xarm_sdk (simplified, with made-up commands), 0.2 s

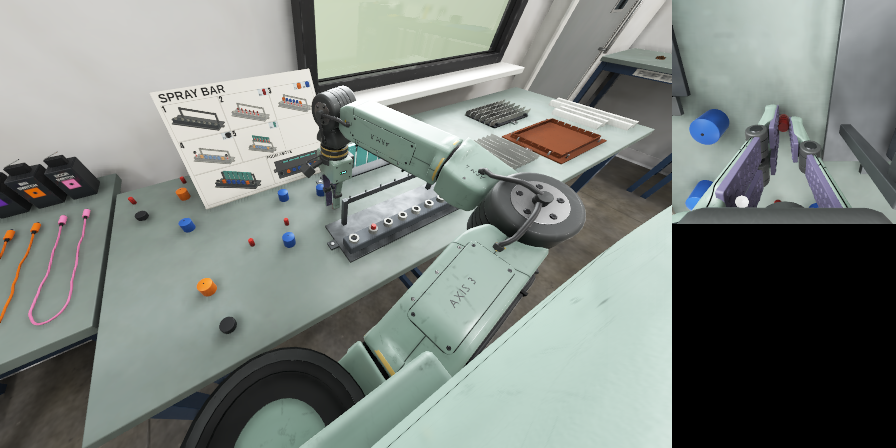R 631 -270 30, 0 0 -100, -100 1 0, 10. Base. Camera 224 -39 454, 58 -34 -74, -50 -87 0
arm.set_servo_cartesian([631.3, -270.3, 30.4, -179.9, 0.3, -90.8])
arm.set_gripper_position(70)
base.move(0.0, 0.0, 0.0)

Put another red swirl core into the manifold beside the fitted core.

arm.set_servo_cartesian([630.7, -270.5, 51.9, -179.9, 0.3, -90.8])
arm.set_gripper_position(0)
base.move(0.0, -0.1, 0.0)
